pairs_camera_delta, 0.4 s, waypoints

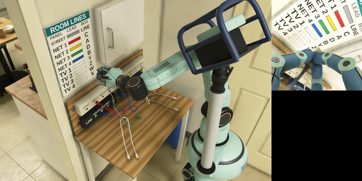R -161 -86 1066, -66 -31 68, 58 -79 19, 6, tips 0 -15 146, 3 1 145, -13 8 145. Base. Camera 1200, -1 -76 -64

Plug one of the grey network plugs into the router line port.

position x=+1 y=-7 z=-1 rotation rx=+0.3 ry=+0.0 rz=+0.3 grip=-6 thumb thumb_x=-1 thumb_y=+11 thumb_z=-5 index index_x=-6 index_y=-3 index_z=-3 middle middle_x=+12 middle_y=-10 middle_z=-8 | base forward=-1 left=+0 turn_left=+0.0
